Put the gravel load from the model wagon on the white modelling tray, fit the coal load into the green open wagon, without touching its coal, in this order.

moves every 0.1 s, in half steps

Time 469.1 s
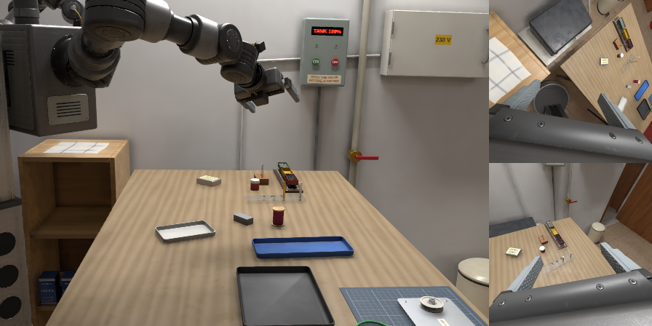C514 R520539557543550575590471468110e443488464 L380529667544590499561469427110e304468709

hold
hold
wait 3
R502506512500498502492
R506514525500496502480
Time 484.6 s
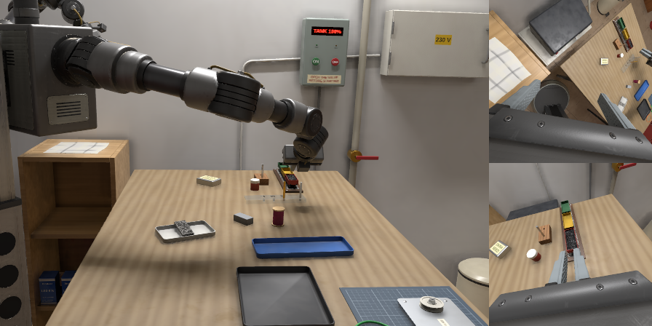C514 R541594605494557582600500508014e494531512 L380529667544590499561469427110e304468709

R494496491
R484492478500498500500
R473486460500496500500
R463482445500494500500
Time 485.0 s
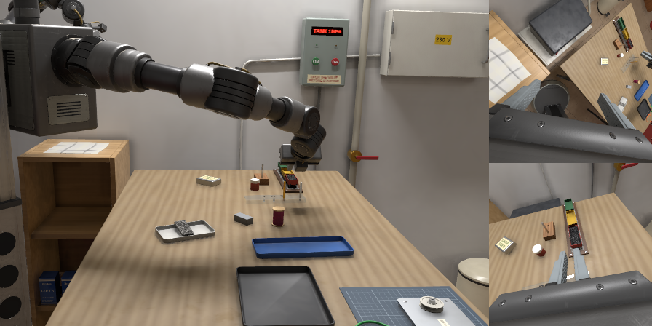C514 R538592599493557581600500509014e493528508 L380529667544590499561469427110e304468709

R452478431500492500500
R444480418500490500500
R439486411500490500500
R436494407500490502500
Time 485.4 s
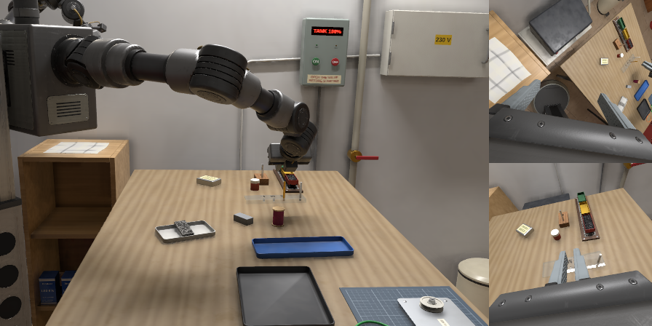C514 R527589583488558581599499515014e486518495 L380529667544590499561469427110e304468709

R434502407500490502500
R436508407500490500500
R437512409500490500500e466458463
R436512407500488500500
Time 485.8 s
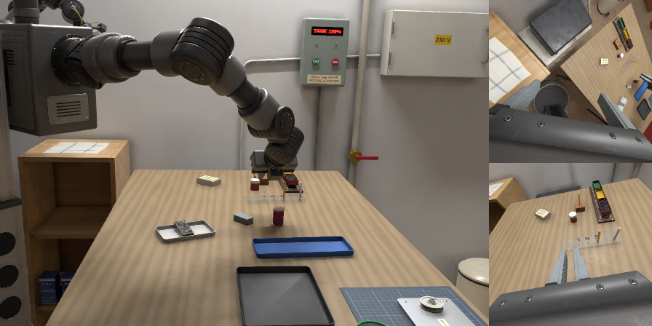C514 R515590567483558580598500521014e479506486 L380529667544590499561469427110e304468709

R439512409500488500500
R436514407500490502500
R436512407500490502500
R438512407500490500500
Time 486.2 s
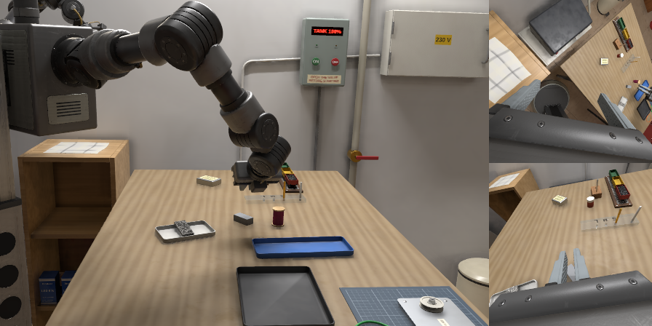C514 R501593546477558578596500529014e473499481 L380529667544590499561469427110e304468709

R438512407500490500500
R437514409500490502500
R437512409500490502500
R437512409500488500500e482492487
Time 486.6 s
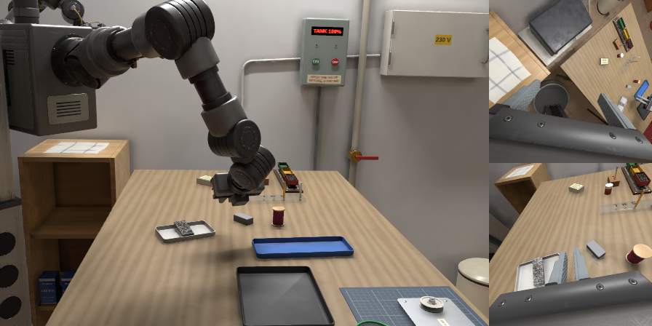C514 R488595527471558577594500535014e469495479 L380529667544590499561469427110e304468709

R439512409500490500500
R439512413500490500500
R447510422500492502500
R457508436500492502500
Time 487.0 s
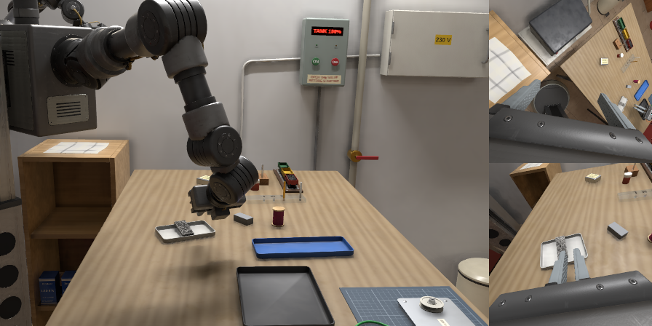C514 R478597512467557575592500540014e466495476 L379529666544590499561469427110e304468709

R471506458
R482504475500496500500
R490502487
R495502493
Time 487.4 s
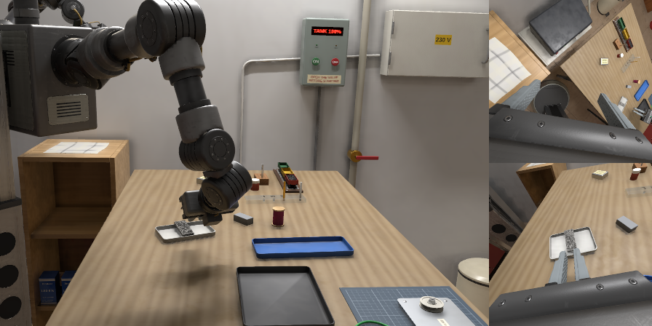C514 R474598506465557574590500543014e465495475 L380529667544590499561469427110e304468709

hold
hold
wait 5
R495502509
R491508518504500501500
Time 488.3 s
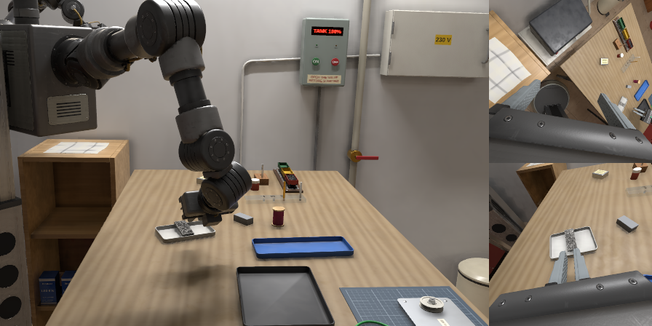C514 R473598506465557574590500543014e466496476 L380529667544590499561469427110e304468709

R485514533507500503500
R479520544509500505500
R476522551511500506500
R476522551511500504500
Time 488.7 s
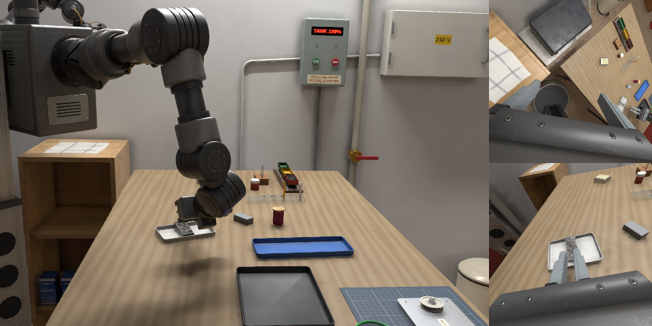C514 R469602514463552577590500543014e467500476 L380529667544590499561469427110e304468709

R479520544509500505500
R483516533507500503500
R487512522
R490510516
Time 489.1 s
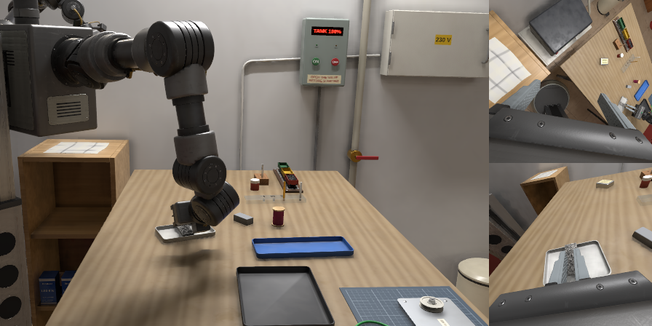C514 R466605521462547580590500543014e469505477 L380529667544590499561469427110e304468709

R494510511
R496510511
hold
hold
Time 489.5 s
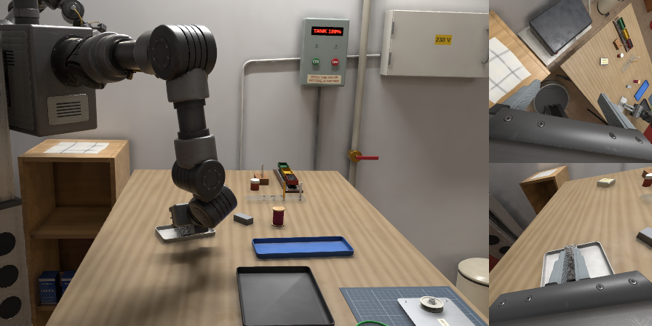C514 R465607523462547580590500543014e471506477 L380529667544590499561469427110e304468709

hold
R500500498500500500487
hold
hold
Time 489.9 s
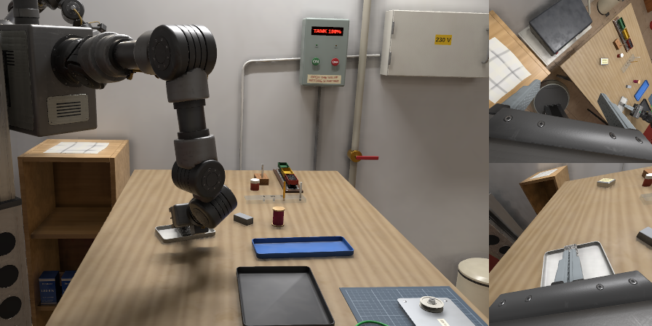C514 R465607523462547580590500543001e471507477 L380529667544590499561469427110e304468709

hold
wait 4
R500496500498500500500
R502494498496500499500
R503496495493498495500
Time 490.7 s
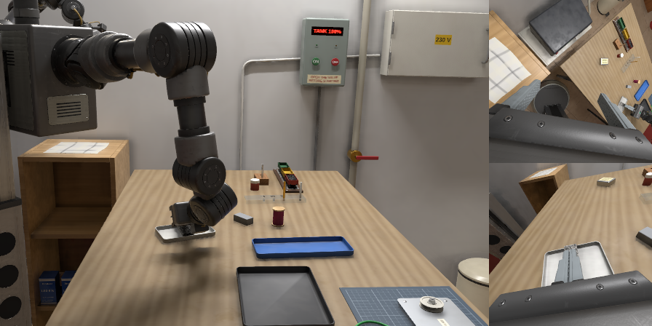C514 R465607522463549579590500543000e470505477 L380529667544590499561469427110e304468709

R503502495489498494500
R502504498487498494500
R502506498489498496500
R502508498491500495500
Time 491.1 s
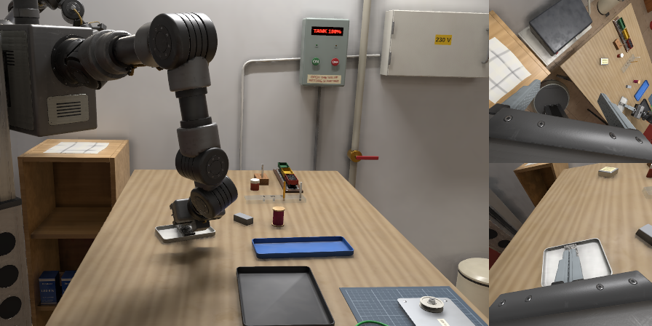C514 R466607522463555575590500544000e471501478 L380529667544590499561469427110e304468709

R500508500493500497514
hold
hold
hold
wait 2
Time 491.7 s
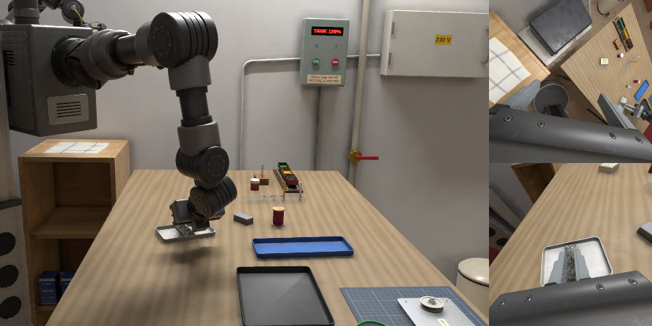C514 R466608522464558573590500544015e471501479 L380529667544590499561469427110e304468709

R501490496
R503476493
R506460487e478464489
R509448480
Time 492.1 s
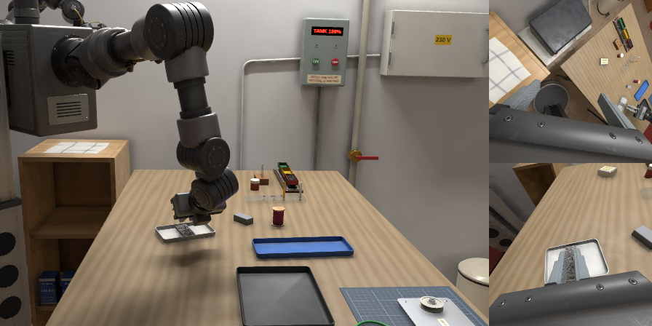C514 R467604520464558573590500544015e469497478 L380529667544590499561469427110e304468709

R516430475
R525416478
R544424509500504500500
R560446547500508500500
